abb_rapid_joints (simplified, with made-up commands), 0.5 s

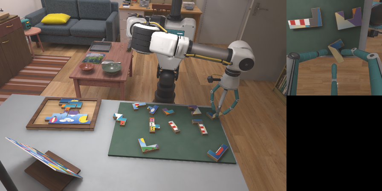R joints 107 -12 -96 81 -78 84 112, 372 262 45, 0 0 -100, -93 36 0, 41, tips 0 -27 200, 23 14 199, -23 13 200. Torso joints 276. Base. Camera 1127 24 615, -81 -13 -58, -18 98 4
MoveAbsJ [106.5,-12.1,-95.9,80.6,-78.2,84.1,112.4], v10, fine, tool0;
g_MoveTo 41.1;
Set_thumb [0.0,-26.9,199.8];
Set_index [23.3,13.7,199.1];
Set_middle [-23.4,13.5,199.7];
Set_torso [275.7];
Set_base [0.0,0.0,0.0];

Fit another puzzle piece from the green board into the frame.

MoveAbsJ [106.5,-11.8,-95.9,81.0,-78.3,83.9,112.5], v10, fine, tool0;
g_MoveTo 40.9;
Set_index [23.2,13.7,199.2];
Set_middle [-22.6,13.2,199.3];
Set_base [0.0,-0.1,0.0];
